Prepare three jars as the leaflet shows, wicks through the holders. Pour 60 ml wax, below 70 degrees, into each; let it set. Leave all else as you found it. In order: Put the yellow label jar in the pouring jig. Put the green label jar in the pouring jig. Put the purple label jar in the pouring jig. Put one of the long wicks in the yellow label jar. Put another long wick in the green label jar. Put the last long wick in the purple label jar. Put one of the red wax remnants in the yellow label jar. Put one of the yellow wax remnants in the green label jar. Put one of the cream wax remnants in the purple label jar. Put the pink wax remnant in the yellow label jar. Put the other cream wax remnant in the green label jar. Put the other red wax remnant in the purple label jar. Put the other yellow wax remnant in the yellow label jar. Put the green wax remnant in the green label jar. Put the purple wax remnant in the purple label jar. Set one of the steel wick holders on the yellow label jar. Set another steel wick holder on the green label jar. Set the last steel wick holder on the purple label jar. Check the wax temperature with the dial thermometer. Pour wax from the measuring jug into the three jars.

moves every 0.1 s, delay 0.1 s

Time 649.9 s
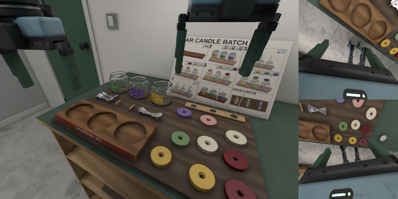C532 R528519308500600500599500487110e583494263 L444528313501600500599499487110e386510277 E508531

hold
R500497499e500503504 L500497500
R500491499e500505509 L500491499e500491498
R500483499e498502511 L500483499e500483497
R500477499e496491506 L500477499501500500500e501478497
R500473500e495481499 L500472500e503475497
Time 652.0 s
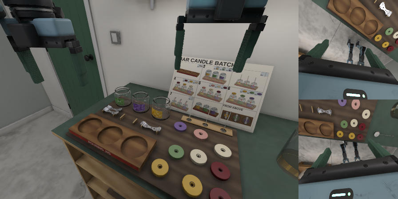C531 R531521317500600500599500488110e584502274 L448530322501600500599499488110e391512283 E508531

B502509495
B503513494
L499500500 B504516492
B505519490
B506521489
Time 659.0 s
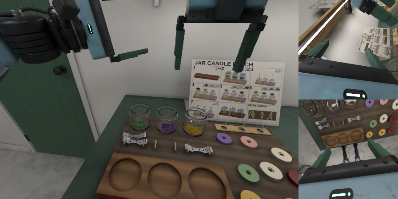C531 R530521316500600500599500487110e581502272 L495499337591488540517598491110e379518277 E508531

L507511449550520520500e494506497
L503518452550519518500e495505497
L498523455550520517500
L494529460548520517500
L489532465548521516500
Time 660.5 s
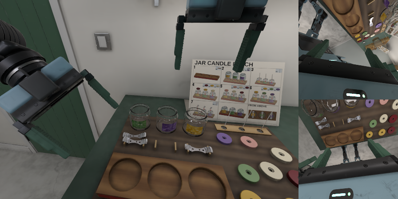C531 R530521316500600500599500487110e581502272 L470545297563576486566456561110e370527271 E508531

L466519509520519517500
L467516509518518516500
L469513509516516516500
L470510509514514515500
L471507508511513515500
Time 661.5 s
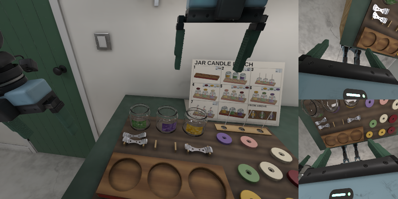C531 R530521316500600500599500487110e581502272 L439556306513599510599487496110e367530268 E508531

L486500504503505508500
L489500503502504506500
L492500502502503504500
L495500501501502503500
hold
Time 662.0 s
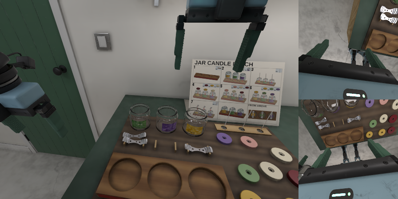C531 R529521316500600500599500487110e581502272 L433557307503599515599499487110e366531267 E508531

hold
L500500500
hold
R498501500500500502500
R496502499499501504500
R495502498498502506500
R493502498498503509500
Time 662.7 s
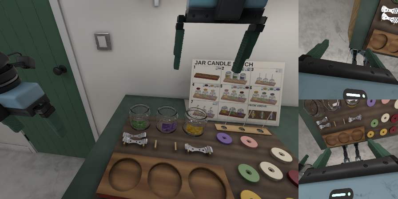C531 R529521316497600500599503487110e582502273 L432557307502599514599500487110e367531267 E508531

R491502497498503511500e511504499
R489501495496504513500e512504498
R487500494495505515500e514507498
R486498493494507518500e516510500 L500500500
R485495492492508520500e518511499
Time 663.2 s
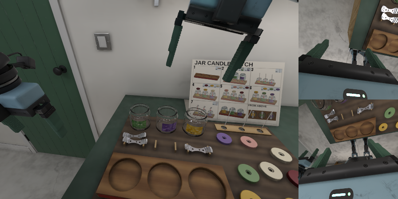C531 R523522314476597495595522479110e588505272 L432557307502599514599500487110e367531268 E508531

R485492490490509521500e519512498
R485488488488510523500e521513497
R486482488486511524500e522515496
R488477488483512525500e523516495
R491472488480512526500e524517493
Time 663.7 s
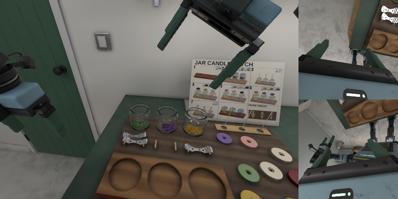C531 R515516308439578485575550456110e598512271 L433557307502599514599500487110e367531267 E508531

R496467488478512527500e525518492
R501462490474513528500e526520490
R507458493471513528500e526520488
R513457496468512527500e525520487
R520455499465511527500e525520485
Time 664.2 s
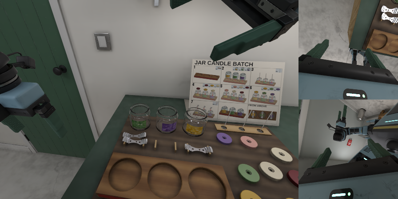C531 R514498302407530480533549419110e611521266 L432556307502599514599500487110e367531267 E508531

R527456504462511528500e525521483
R534458509460510528500e526522479
R541463513458508528500e524520478
R546469517456506529500
R550479521456505528500
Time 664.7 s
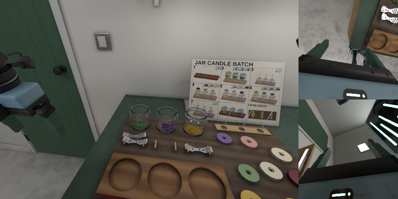C531 R529475305404472500503489401110e625532256 L432556307502599514599500487110e367531267 E508531

R552488524455504528500
R553497525455503528500
R553508526455503528500
R553518526456503528500
R551527523457504528500
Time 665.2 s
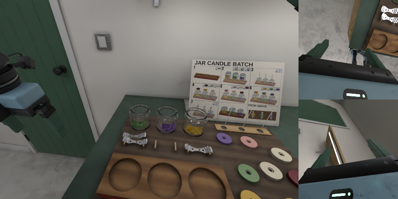C531 R557471318429446545522423441110e635541241 L433557307502599514599500487110e367531267 E508531

R548536519457505527500
R543544514458505526500
R539550508459506525500
R534556501460506524500
R530560493461507523500e505502468
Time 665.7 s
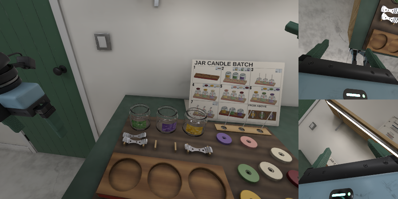C531 R581492327458471586562421504110e641545224 L432557307502599514599500487110e367531268 E508531

R525562486461508521500e504502470
R520562479462509520500
R516560473464510518500
R513559468465511515500
R511554463467511513500
